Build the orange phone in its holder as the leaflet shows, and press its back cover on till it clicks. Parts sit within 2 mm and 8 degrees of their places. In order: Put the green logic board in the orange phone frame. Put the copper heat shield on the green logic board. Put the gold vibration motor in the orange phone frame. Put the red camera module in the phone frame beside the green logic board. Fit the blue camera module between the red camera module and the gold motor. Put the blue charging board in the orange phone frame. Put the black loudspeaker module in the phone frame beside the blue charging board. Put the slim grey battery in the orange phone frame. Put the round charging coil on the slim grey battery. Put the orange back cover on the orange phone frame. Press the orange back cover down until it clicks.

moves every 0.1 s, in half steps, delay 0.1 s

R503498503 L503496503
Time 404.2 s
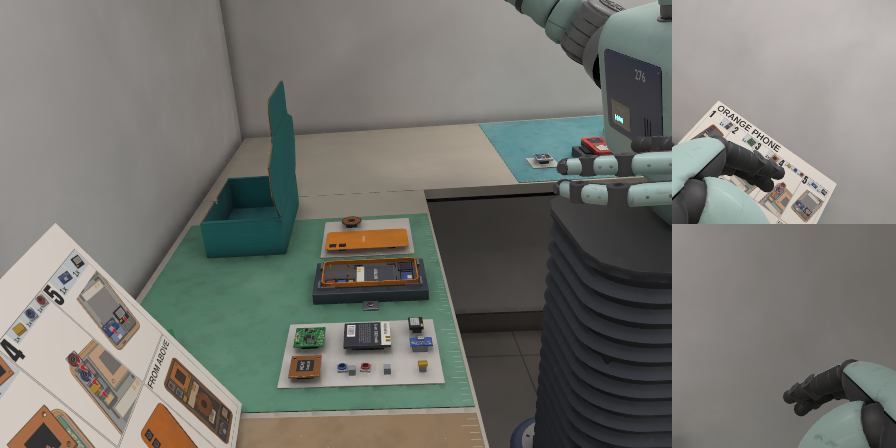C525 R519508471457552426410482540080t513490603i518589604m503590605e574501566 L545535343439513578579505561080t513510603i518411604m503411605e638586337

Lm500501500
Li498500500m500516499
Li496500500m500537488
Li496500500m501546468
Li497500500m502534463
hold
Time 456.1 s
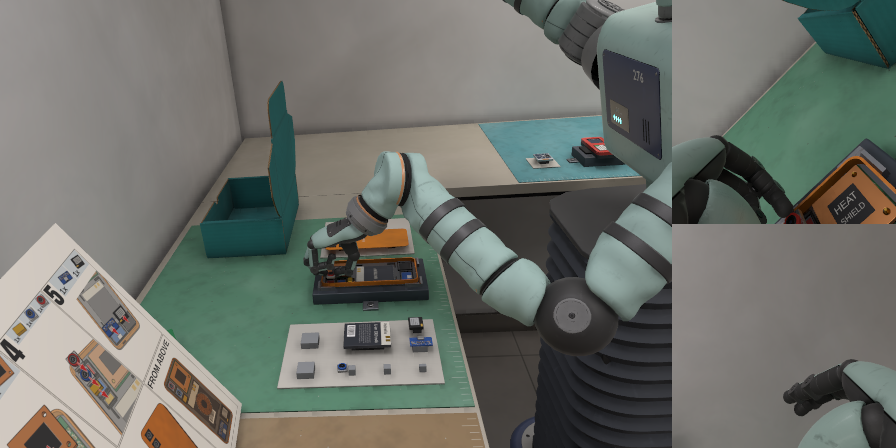C525 R519507472457552426410483540080t513490603i518589604m503590605e574501566 L487611437490599505599510501003t515473590i516452592m505463557e562598384

L502504499
L502504499500498500500
hold
hold
L501496502500504500500
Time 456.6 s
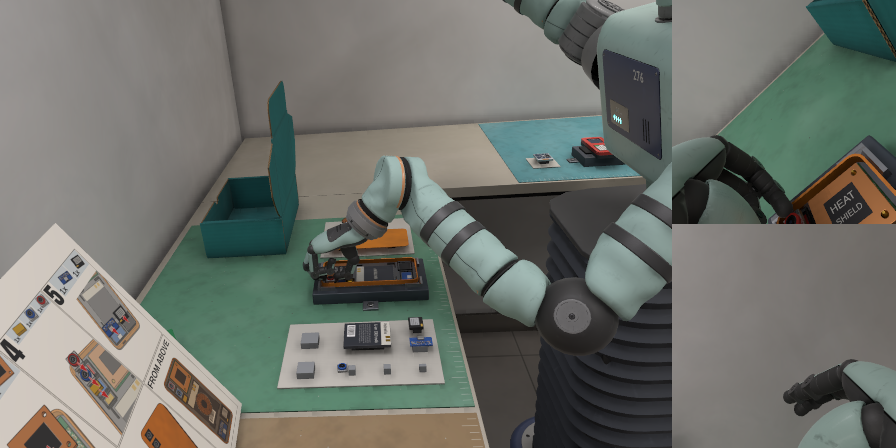C525 R519507472457552426410483540080t513490603i518589604m503590605e574501566 L487613437490599505599510506003t515473590i516452592m505463557e563599386

L501496502500506500500
L502498499500504500500
hold
hold
Lt501498500i500502499
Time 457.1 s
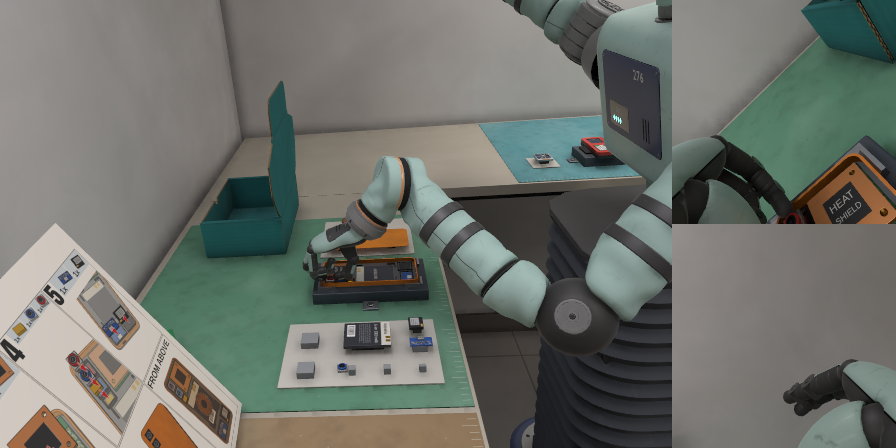C525 R519507472457552426410483540080t513490603i518589604m503590605e574501566 L487613437490599505599510503003t515473590i516452592m505463557e563599385

Lt500499500i500501500
Lt500501500i500499500
Lt500502500i500498500
Lt500503500i500497500
Lt500503500i500497500
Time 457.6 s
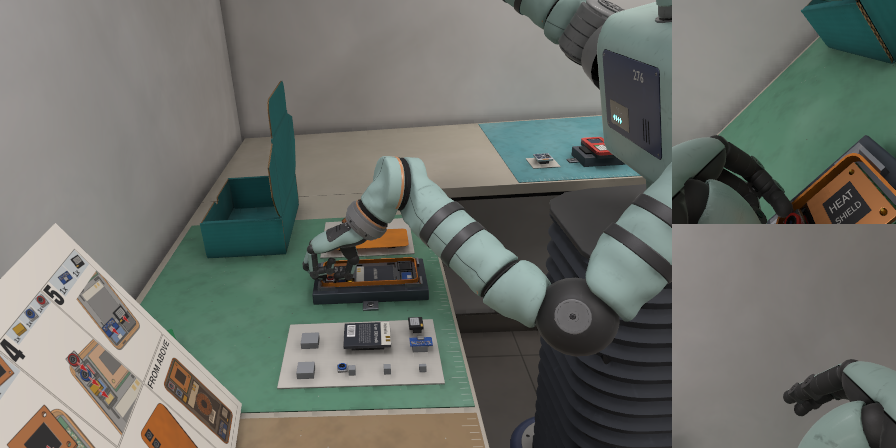C525 R519507472457552426410483540080t513490603i518589604m503590605e574501566 L487613437490599505599510503004t515474591i516452592m505463557e563599385

Lt500503500i500495500
Lt500501500
L501494502i499496501
L501488502
L502482499i499498500m500500502
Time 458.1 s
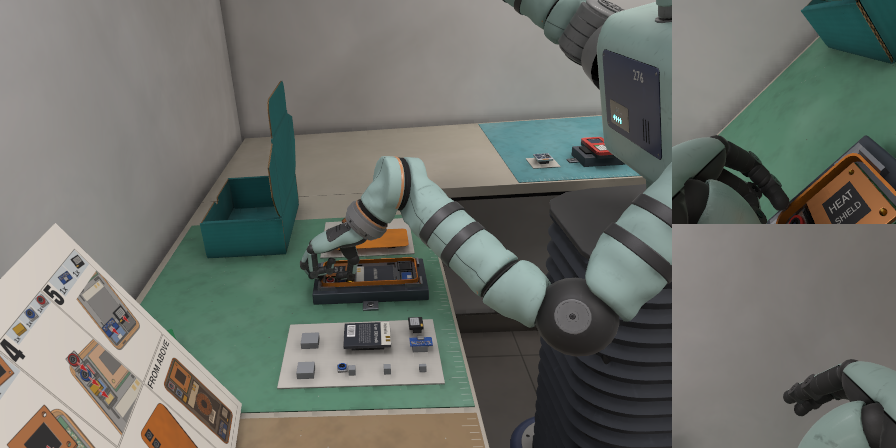C525 R519507472457552426410483540080t513490603i518589604m503590605e574501566 L487613437490599505599510503010t515477591i516446592m505463557e563599385

L503476497t500499500m500500503
L502472499i500500499m500500504
L502482499m500500503
Lm500500502
hold
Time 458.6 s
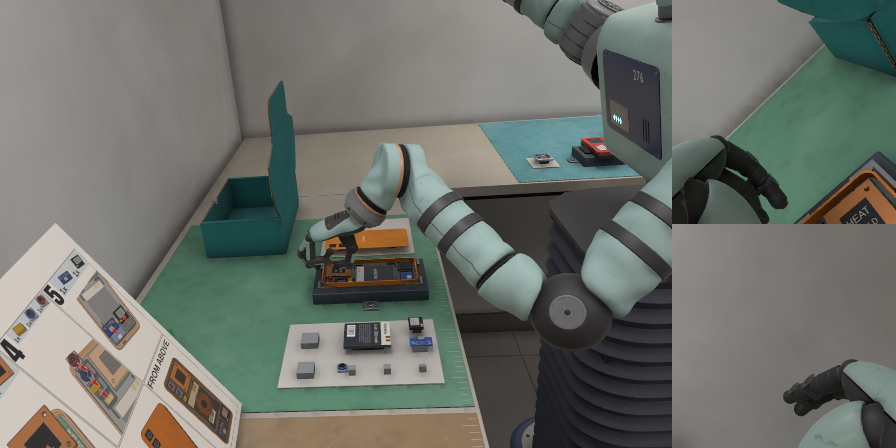C525 R519507472457552426410483540080t513490603i518589604m503590605e574501566 L487608437490599505599510503010t515476591i515445591m505464561e561598386

L502496499m500500501
L503496497t499501500
L504492486500498500500e500494490
L504490468499494498500e502496483
L508490441499490496500e510502474
L512492417499486493500e515506464
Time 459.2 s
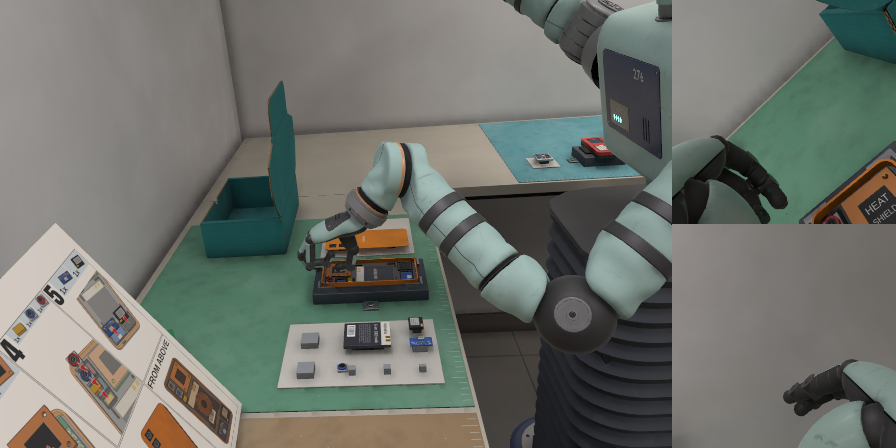C525 R519508472457552426410483540080t513490603i518589604m503590605e574501566 L487607432491599505599509506010t514477591i515445591m505464562e562597384

L512496399499482493500e521504457
L512502389496480493500e526504453
L513506390496480493500e526500453
L514512400496480493500
L511516419496484495500
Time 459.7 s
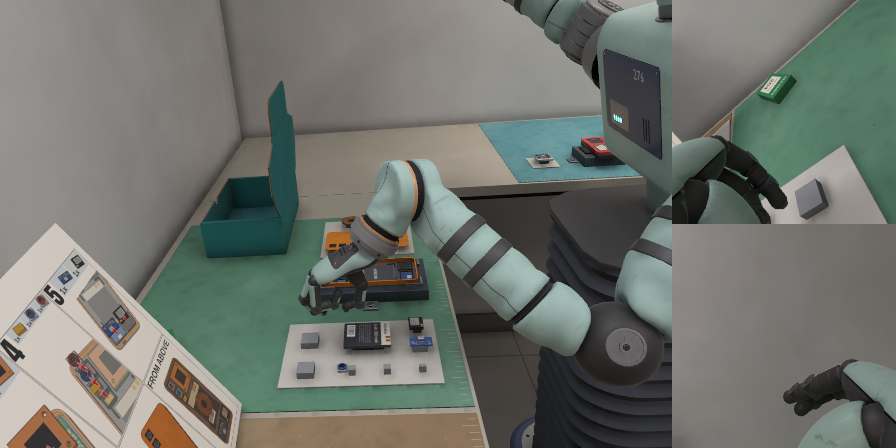C525 R519507472457552426410483540080t513490603i518589604m503590605e574501566 L490608404497600502597502523010t514477591i515445591m505464562e568599372

L507518437496488495500
L507520458497492497500
L503518479
L504510492
hold
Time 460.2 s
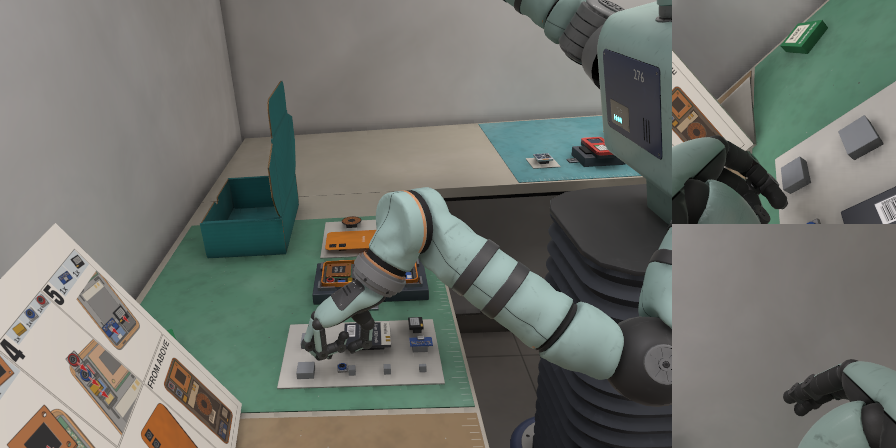C525 R519507472457552426410483540080t513490603i518589604m503590605e574501566 L491614391500600500595500531010t514477591i515445591m505464562e574599365

hold
L501496502
hold
hold
L501496502
hold
L501496502
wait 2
L503504500500508500500t500499500
L503510500500516500500t500497499i500503499m500500499
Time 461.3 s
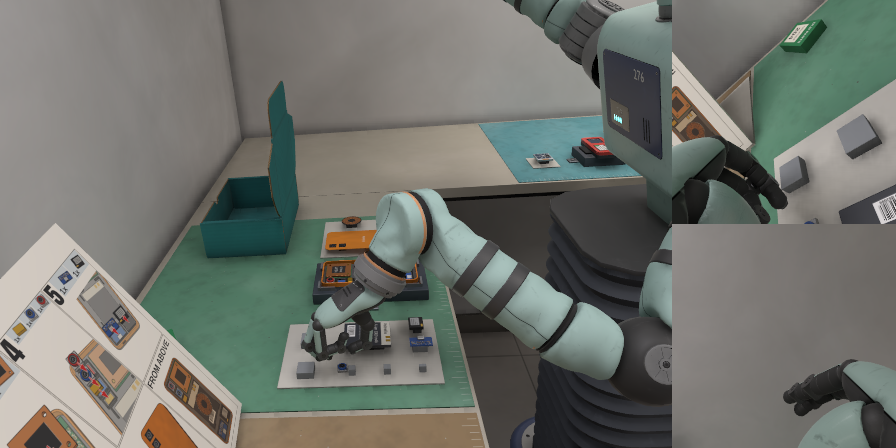C525 R519507472457552426410483540080t513490603i518589604m503590605e574501566 L491614391500600500595500531010t514477591i515445591m505464562e574599365

L503514500500514500500t500499500i499500500m500499500
L503516500t500498499i500502499m500500499
L503514500t500501500i500500501m500500501
L503508500
Lt500501501
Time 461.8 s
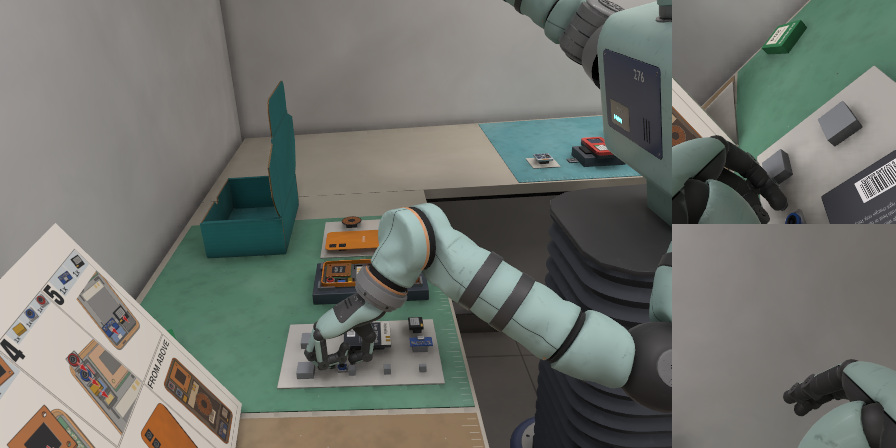C525 R519507471457552426410483540080t513490603i518589604m503590605e574501566 L492618391500600500598500522008t514475590i515446591m505464562e576600362

L502498499
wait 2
Lt500497500i500503500
L501496502t500495500i500505500
Li501506500
Li501506500
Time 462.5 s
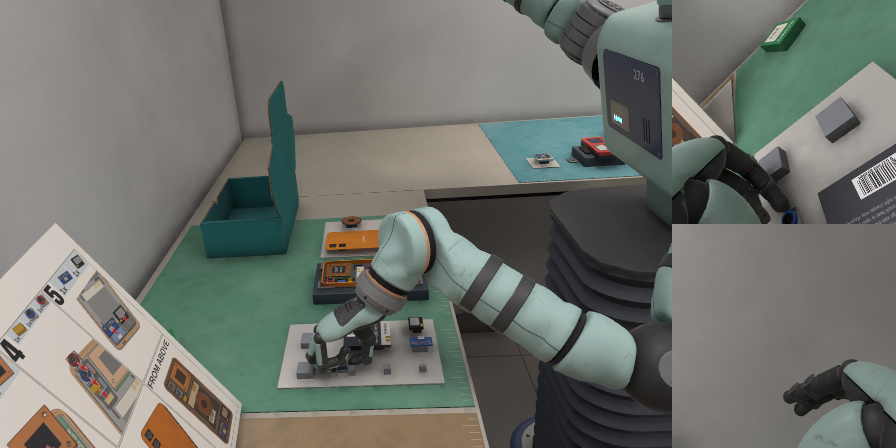C525 R519507472457552426410483540080t513490603i518589604m503590605e574501566 L492619391500600500597500522005t514474591i515448592m505464563e576600362

hold
Lt500501498i500502498m500500499
Lt501499498i501503497m500500497
Lt501499498
L503494500t501497499i501504498m500500497
